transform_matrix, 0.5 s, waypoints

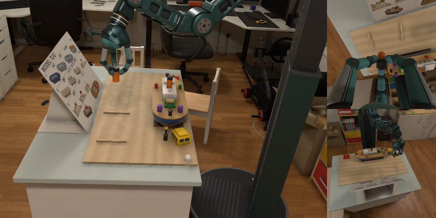R 523 357 266, 0 0 -100, -45 -89 0, 19, tips 0 -18 151, 15 9 151, -15 9 151. Base. Camera 105 1292 716, 21 -84 -51, -96 -28 6
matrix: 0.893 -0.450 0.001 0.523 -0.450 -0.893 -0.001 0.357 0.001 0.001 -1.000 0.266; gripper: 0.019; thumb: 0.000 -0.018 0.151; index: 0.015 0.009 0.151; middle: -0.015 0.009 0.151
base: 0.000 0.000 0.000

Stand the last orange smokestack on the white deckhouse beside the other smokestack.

matrix: 0.999 -0.038 -0.015 0.411 -0.038 -0.999 -0.009 0.205 -0.015 0.010 -1.000 0.212; gripper: 0.004; thumb: 0.000 -0.009 0.147; index: 0.003 0.002 0.145; middle: -0.003 0.002 0.145
